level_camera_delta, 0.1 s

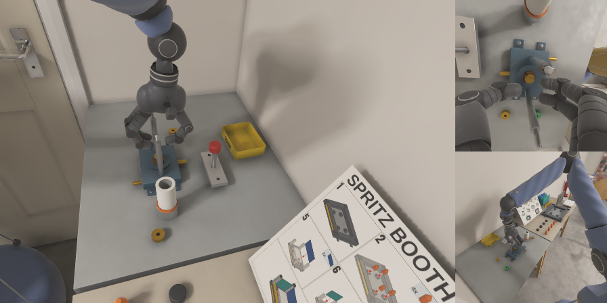R -140 485 536, -14 99 -6, -93 -16 -34, 29, tips 0 -28 158, 15 24 160, -15 24 160. Base. Camera 578, 6 68 73, 100 -8 0

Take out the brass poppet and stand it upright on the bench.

R500512499501500499498t500502500i500501500m500500500 B500500500
